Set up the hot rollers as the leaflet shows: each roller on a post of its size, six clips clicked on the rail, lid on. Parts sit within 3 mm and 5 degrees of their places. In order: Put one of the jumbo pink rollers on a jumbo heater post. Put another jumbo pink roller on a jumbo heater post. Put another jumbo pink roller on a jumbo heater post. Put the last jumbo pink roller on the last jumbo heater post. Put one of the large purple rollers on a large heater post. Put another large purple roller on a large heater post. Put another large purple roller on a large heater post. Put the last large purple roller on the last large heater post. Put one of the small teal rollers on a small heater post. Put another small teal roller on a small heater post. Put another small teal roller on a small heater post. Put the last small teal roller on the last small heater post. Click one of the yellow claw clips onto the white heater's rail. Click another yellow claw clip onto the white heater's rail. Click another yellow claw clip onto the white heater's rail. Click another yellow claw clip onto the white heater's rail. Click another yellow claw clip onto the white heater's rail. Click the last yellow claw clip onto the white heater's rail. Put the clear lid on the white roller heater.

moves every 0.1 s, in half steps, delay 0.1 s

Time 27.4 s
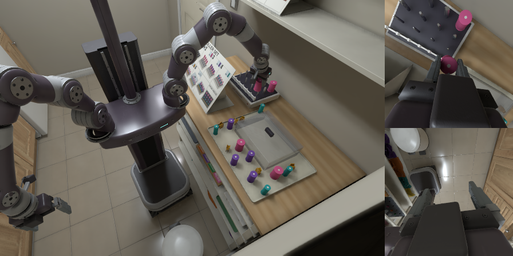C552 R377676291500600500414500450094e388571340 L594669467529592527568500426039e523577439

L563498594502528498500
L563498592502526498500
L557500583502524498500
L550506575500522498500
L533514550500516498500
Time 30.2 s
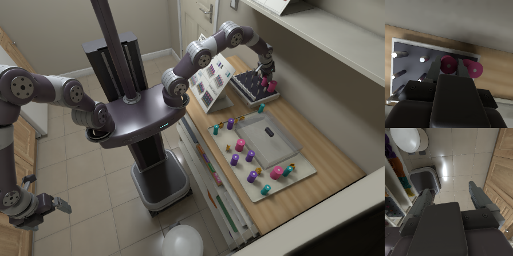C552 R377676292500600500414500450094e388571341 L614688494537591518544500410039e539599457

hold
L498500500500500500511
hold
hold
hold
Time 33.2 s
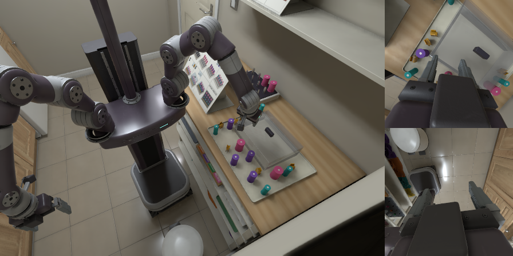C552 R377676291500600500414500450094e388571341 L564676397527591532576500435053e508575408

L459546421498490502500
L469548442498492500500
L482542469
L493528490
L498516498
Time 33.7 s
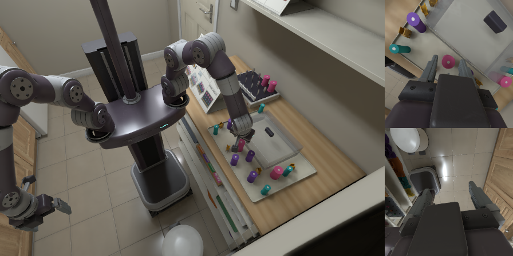C552 R377676291500600500414500450094e388571341 L556687381525591533581500441053e510581394

hold
hold
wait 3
L500500504
hold
hold
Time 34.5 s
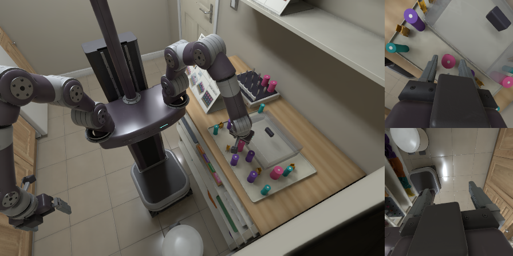C552 R377676291500600500414500450094e388571341 L556689382525591533580500440053e511582394

hold
L502508502
L502518502
L502532502
L500540500
L500536502
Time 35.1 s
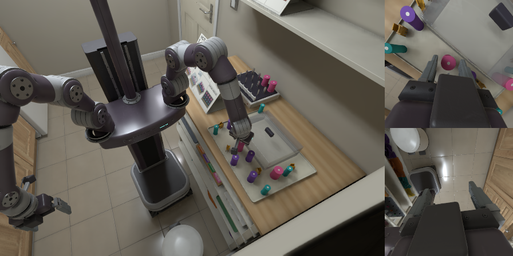C552 R377676291500600500414500450094e388571341 L557694382524591533580500441053e513586391

L500524502
hold
L500502502
hold
L500500502500500500460
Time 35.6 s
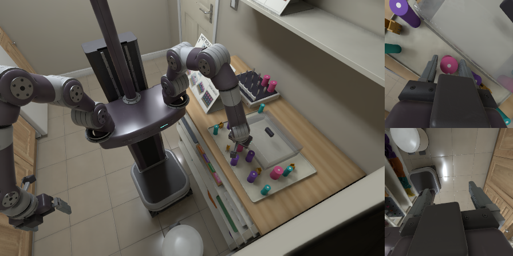C552 R377676291500600500414500450094e388571341 L557698382525591533580500440053e514588390

L500500502500500500460
L500500500500500500460
L500500502498500500490
L500500502498500500490
L500500502500500500490
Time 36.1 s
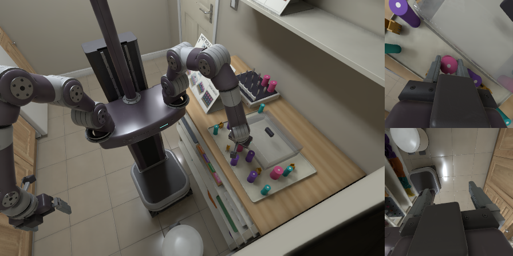C552 R377676291500600500414500450094e388571341 L557698382524591533580500440039e515588391

hold
hold
hold
hold
hold
L498478502
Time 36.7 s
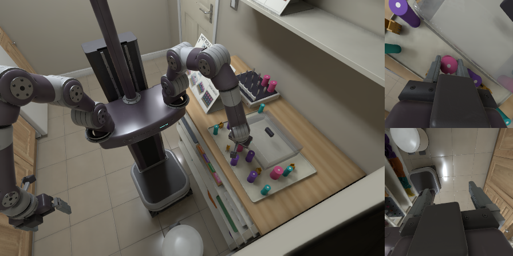C552 R377676291500600500414500450094e388571341 L557698382524591533580500440039e515588390

L500454504
L501424510
L505404520500502500500
L512398537500504500500
L521406555502504502500
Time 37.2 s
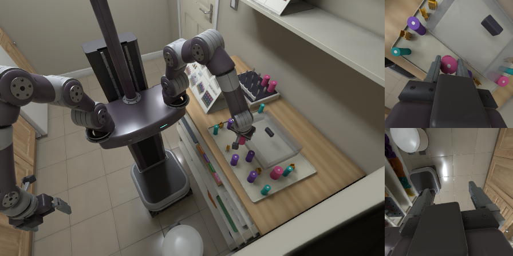C552 R377676291500600500414500450094e388571341 L558679385526591532579499439039e507576400

L530424576502506502500
L535442590502508500500
L538464600502510498500
L540480605502510498500
L540490606502512500500
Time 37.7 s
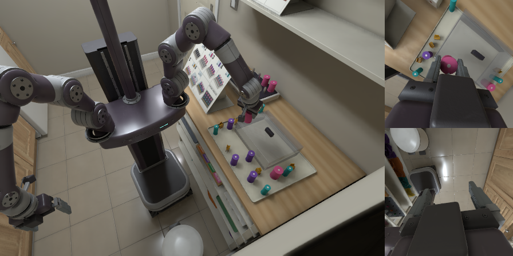C552 R377676291500600500414500450094e388571341 L567666408527592529574499433039e503569414

L542496609502512500500
L542498609502512498500
L540498608502510498500
L540496608502510498500
L542496609502512498500
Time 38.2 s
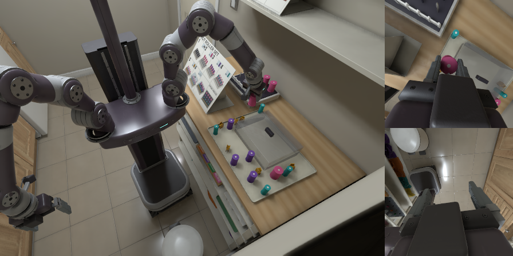C552 R377676291500600500414500450094e388571341 L578666435530592526567499425039e507569425

L542498607502512498500
L542498607502512500500
L542496609502510500500
L540496606502510498500
L540498608502512498500
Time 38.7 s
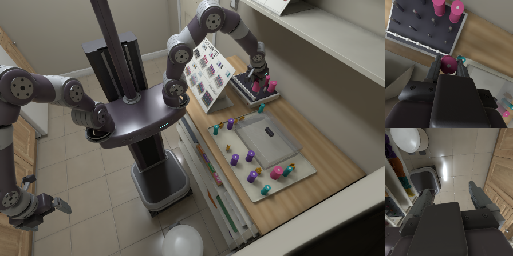C552 R377676291500600500414500450094e388571341 L589666463533592522558499419039e515572436

L540498608504512498500
L540498607502510498500
L540498606502510498500
L540498607502512498500
L540500606502512500500
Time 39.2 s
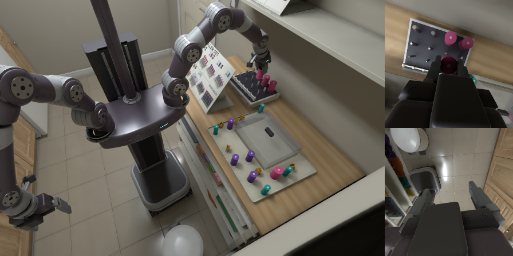C552 R377676291500600500414500450094e388571341 L600666490535592519549499413039e524581451

L536510600502510500500
L533522588502508498500
L521530557
L508530527502502498500
L502520506
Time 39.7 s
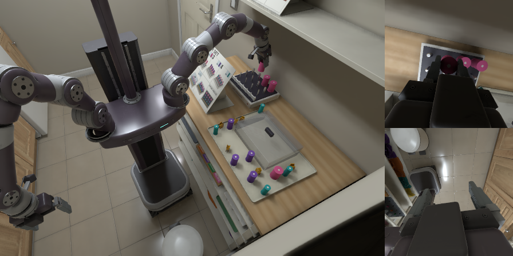C552 R377676292500600500414500450094e388571341 L607672508536592517544500410039e531593462

L498510502
L498502500
hold
hold
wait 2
L496496498
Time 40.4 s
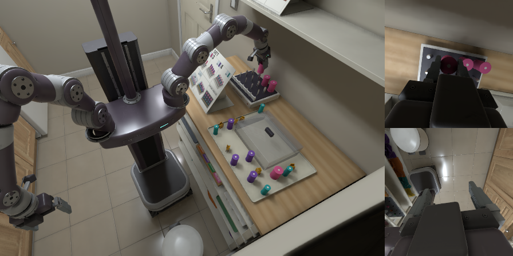C552 R377676292500600500414500450094e388571341 L607674508536591518544500410039e532594463

L496496496
hold
hold
hold
L500506502
L502516502
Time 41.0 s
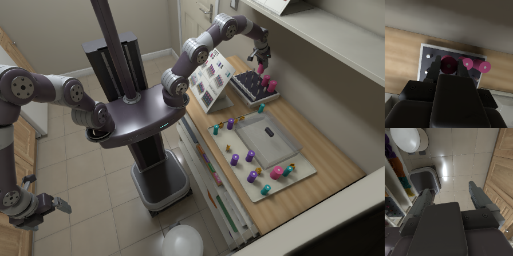C552 R377676292500600500414500450094e388571341 L607674508536591518544500410039e532594463

L502524500
L502528500
L498540500
L498548500
L498542500
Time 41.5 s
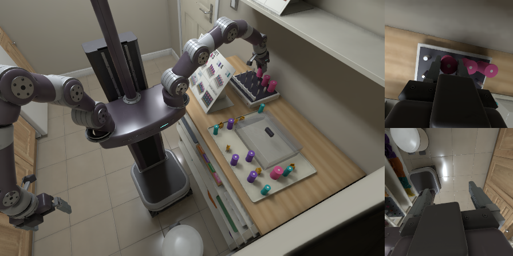C552 R377676292500600500414500450094e388571341 L607682508536592518544500410039e534597464

L500530500
L498514498
hold
hold
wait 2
L498500500500500500511
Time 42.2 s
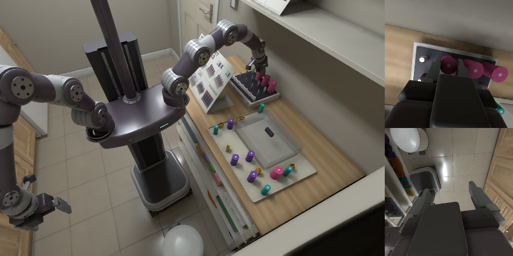C552 R377676292500600500414500450094e388571341 L607688508536591518544500410039e535601465

hold
hold
hold
L498494500
L498478498
L498458496500502500500
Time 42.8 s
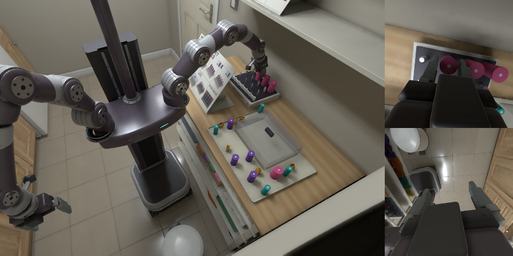C552 R377676292500600500414500450094e388571341 L607688508536591518544500410050e535600465

L497442486500504500500
L496442468500508500496
L494458436500518500500
L491478407500526500500
L490490391500530500500
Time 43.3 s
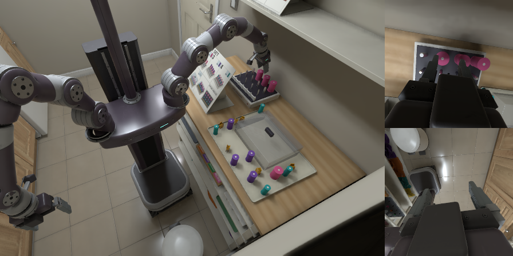C552 R377676292500600500414499450094e388571341 L607676499538591515535500406050e531590457

L491496385498532500500
L489498387498532502500
L489500385498532502500
L489500385498532500500
L489500387498532500500
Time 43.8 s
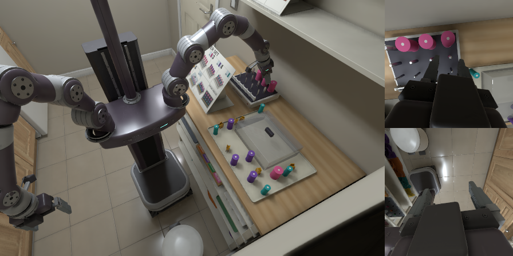C552 R377676291500600500414499450094e388571341 L605675472541591505511501401046e527583448

L489500385498534502500
L489498385498534502500
L489500387498532500500
L489498387498532500500
L489498387500532500500
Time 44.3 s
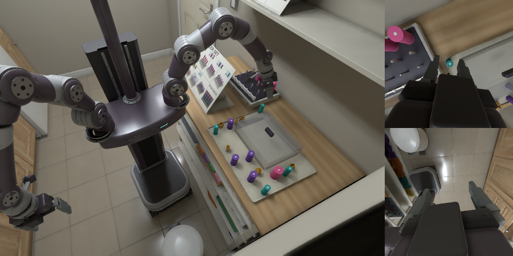C552 R377676291500600500414500450094e388571341 L602675440540591492479500402046e524579434

L489498385500532500500
L487500387498532500500
L487500387498534500500
L489498387498532500500
L489498387498532502500
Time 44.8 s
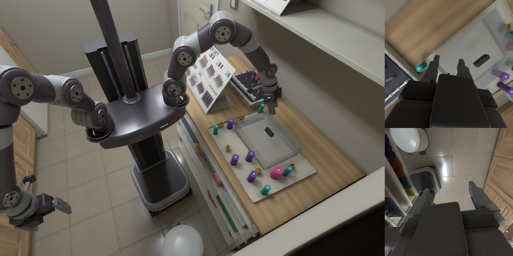C552 R377676291500600500414500450094e388571341 L599675413537591482455501411046e524578425

L487500387498532502500
L486500389498532500500
L487498387498534500500
L487500387498534500500
L486504389498532500500
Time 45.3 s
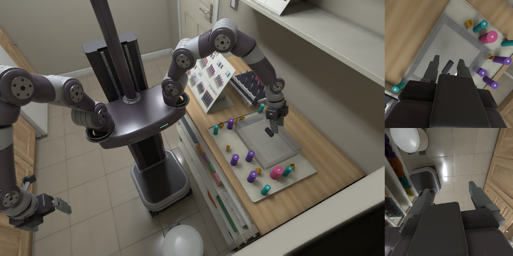C552 R377676291500600500414500450094e388571341 L595675380528592472429500429046e526581412

L488508391498532500500
L486514391498532500500
L486522393498530500500
L489536405498526498500
L491546421498524498500
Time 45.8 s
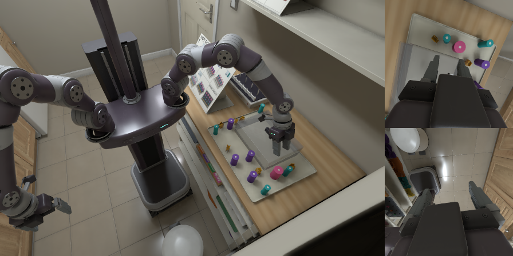C552 R377676291500600500414500450094e388571341 L592680352519592465413500451046e530590399

L493544450498516500500
L497534478
L498520494
L498510500
L500502502
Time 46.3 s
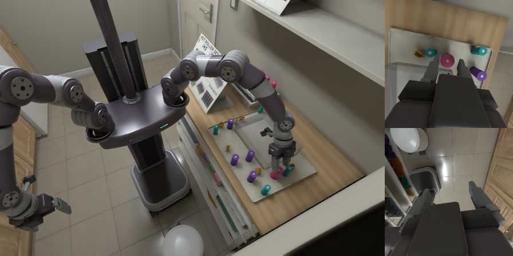C552 R377676291500600500414500450094e388571341 L591689343516592463409500459046e533596394

hold
hold
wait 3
L500498504
hold
hold
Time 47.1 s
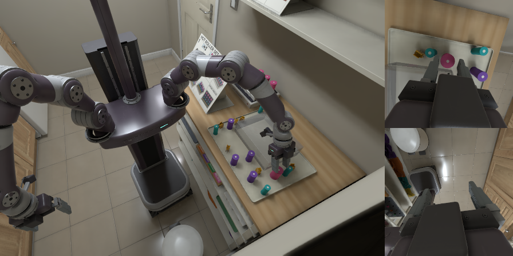C552 R377676291500600500414500450094e388571341 L591689343516591463409500459046e533596394

hold
L502506500
L502514498
L502528498
L500538500
L500534502
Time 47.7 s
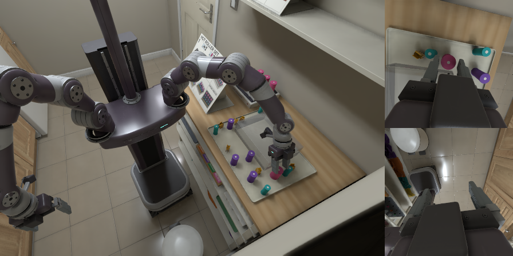C552 R377676291500600500414500450094e388571341 L592694343516591463409500459046e535600393

L500522502
L500510502
L498502502
hold
L498498502500500500460
